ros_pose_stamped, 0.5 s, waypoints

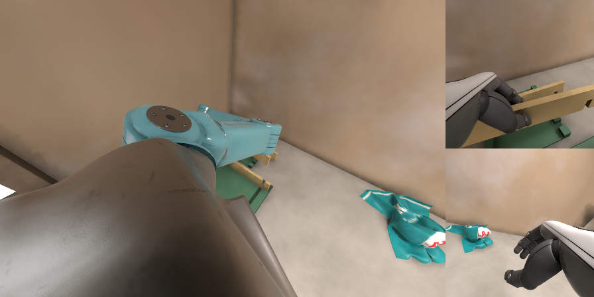R 491 -270 154, 39 40 -83, 92 -9 39, 34, tips 15 22 124, 21 71 125, 4 71 125. L 347 527 97, 28 -49 -82, -87 -49 -1, 6, tips 14 -34 125, 22 -54 127, 5 -56 125. Base. Head 69 48. Camera 83 74 607, 24 63 -74, 93 -36 0
right_pose: {position: {x: 0.4908, y: -0.2702, z: 0.1544}, orientation: {x: -0.679, y: -0.674, z: -0.292, w: 0.006}}
right_gripper: {position: 0.0339}
right_thumb: {thumb_x: 0.0151, thumb_y: 0.0222, thumb_z: 0.1240}
right_index: {index_x: 0.0211, index_y: 0.0711, index_z: 0.1252}
right_middle: {middle_x: 0.0042, middle_y: 0.0710, middle_z: 0.1248}
left_pose: {position: {x: 0.3474, y: 0.5273, z: 0.0970}, orientation: {x: 0.824, y: -0.482, z: 0.257, w: 0.147}}
left_gripper: {position: 0.0059}
left_thumb: {thumb_x: 0.0142, thumb_y: -0.0343, thumb_z: 0.1247}
left_index: {index_x: 0.0216, index_y: -0.0542, index_z: 0.1265}
left_middle: {middle_x: 0.0045, middle_y: -0.0561, middle_z: 0.1253}
base: {forward: 0.0000, left: 0.0000, turn_left: 0.000}
head: {pan: 1.202, tilt: 0.831}

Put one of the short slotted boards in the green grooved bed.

right_pose: {position: {x: 0.4907, y: -0.2704, z: 0.1546}, orientation: {x: -0.679, y: -0.674, z: -0.292, w: 0.006}}
right_gripper: {position: 0.0341}
right_thumb: {thumb_x: 0.0152, thumb_y: 0.0219, thumb_z: 0.1240}
right_index: {index_x: 0.0210, index_y: 0.0709, index_z: 0.1251}
right_middle: {middle_x: 0.0042, middle_y: 0.0712, middle_z: 0.1249}
left_pose: {position: {x: 0.2880, y: 0.5389, z: 0.1211}, orientation: {x: 0.888, y: -0.349, z: 0.280, w: 0.107}}
left_gripper: {position: 0.0000}
left_thumb: {thumb_x: 0.0191, thumb_y: -0.0677, thumb_z: 0.1096}
left_index: {index_x: 0.0189, index_y: -0.0305, index_z: 0.1153}
left_middle: {middle_x: 0.0047, middle_y: -0.0473, middle_z: 0.1208}
base: {forward: 0.0000, left: -0.0001, turn_left: 0.000}
